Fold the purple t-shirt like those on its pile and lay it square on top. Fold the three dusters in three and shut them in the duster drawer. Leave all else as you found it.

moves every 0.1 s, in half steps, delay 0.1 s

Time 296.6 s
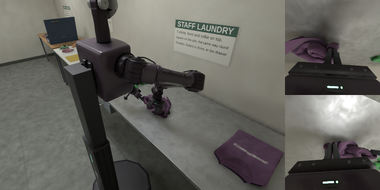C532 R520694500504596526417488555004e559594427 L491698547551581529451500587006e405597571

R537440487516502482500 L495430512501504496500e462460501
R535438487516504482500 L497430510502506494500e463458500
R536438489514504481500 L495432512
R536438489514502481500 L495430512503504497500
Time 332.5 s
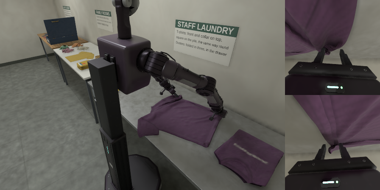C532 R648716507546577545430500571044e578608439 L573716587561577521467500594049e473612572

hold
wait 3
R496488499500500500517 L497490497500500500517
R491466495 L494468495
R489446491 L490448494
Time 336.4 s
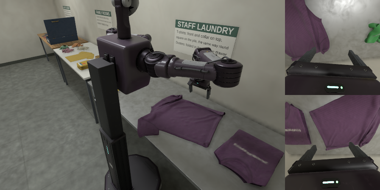C532 R586645475517597517430500572110e575567390 L514650577518598509459499591110e432571592

R439532513497486500460 L513532498499496502460
R418544519497482500500 L517542499499496502500
R414546521499480502500 L518544500500496500460
R412546519499478502460 L518544500500496500464
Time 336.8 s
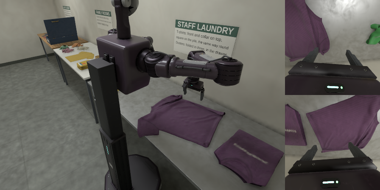C532 R575651477516597517424501565099e578567395 L517655576517598509457499590086e437573592

R413544518499478502465 L518544497499496502500
R413544518499480502500 L517542496499496502500e531512501
R413546518497480500500 L518542497498496499500
R413546518497478500500 L520542499500494500500
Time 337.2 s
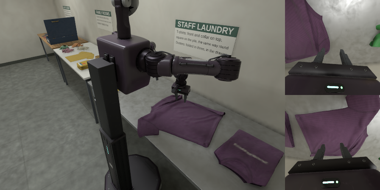C532 R556661482512598518414501552050e584571410 L521666576516598509454499589050e443577592

R413544518499478502500 L518544497
R413544518499480502500 L518542497500496500500
R413546518499480502500e494538605 L517542496499496502500
R413546518499478502500 L518542497499496502500
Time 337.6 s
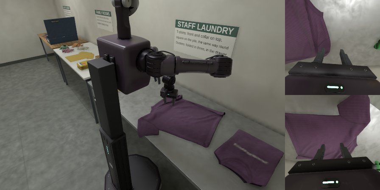C532 R538671487509598518407501537050e587578432 L526675576515598509451500587050e449581591

R415544516496478502500 L518542497500496500500
R415544516496480502500 L520542496500496500500
R416544518499480502500 L518542497499496502500
R415546516499480502500 L518542497497496500500
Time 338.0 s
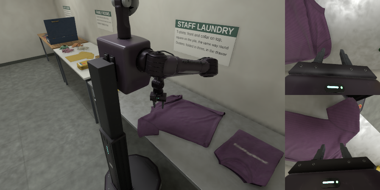C532 R519682492505599516402501522050e581589455 L531685576514599509449500586050e456586589

R415546516499480502500e444546571 L520542496500496500500e533520486
R415544516499478502500 L520542496500494500500e537520484
R415544516499478502500 L521542497e536522483
R416546515497480500500 L520544496499496502500
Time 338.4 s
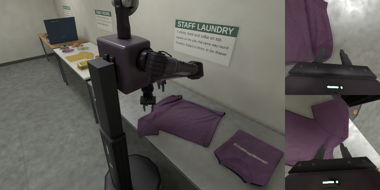C532 R501692496502599515400501506050e569600471 L535695576513599508445500584050e462591586

R418544516497480500500 L520540496499496502500
R441530510499486502500 L514528496
R476510503
hold
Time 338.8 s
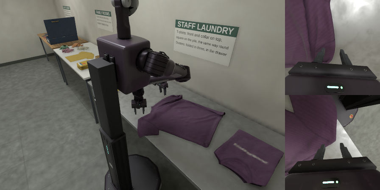C532 R484701500499599513400500492050e555609480 L539704575511599507443500582050e468596582

R503498497
hold
hold
hold
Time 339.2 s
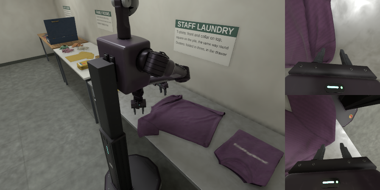C532 R484701500499599514400500492050e555609480 L539704575512599507444500583050e469596582

R503500497 L501498498
R504502495
hold
hold
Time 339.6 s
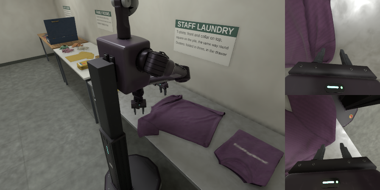C532 R484702500499599514400500492050e555609480 L539704575512599507444500583050e469596582

hold
R495522496498500499497 L496520499499496502496
R494546492497502500500 L493540499497492503500
R494554492497504500500 L491548498499492504500
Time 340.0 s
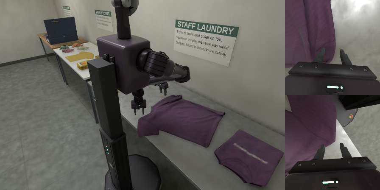C532 R484704500499599513400500492050e555610480 L539706576511599507443501582050e469597582

R495552493497506500500 L494544498499492504500
R494554489496506499500e486534480 L494546498497492503500
R492550491496504499500e486532480 L493542499499492502500
R495530493 L494524498
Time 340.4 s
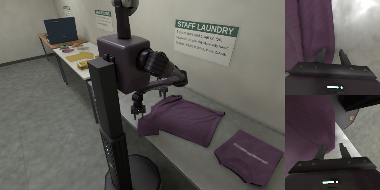C532 R483717498500600509400500497047e550619476 L538718576507600506437500578046e473605576

L497506497
hold
hold
hold
R500500497 L500500497
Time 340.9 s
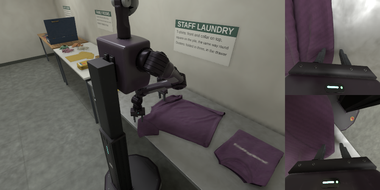C532 R482720498500600509400500497047e550619476 L537720576507600506436500577046e473605576

R500502497
R500504497 L500500497
R500504497
R498504499 L500500497
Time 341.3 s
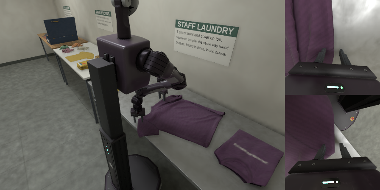C532 R482720498500600509400500497047e549619476 L537720576507600506436500577046e473605576

hold
R501502498 L500500497
R501504498500500500484 L500500497500500500485
hold
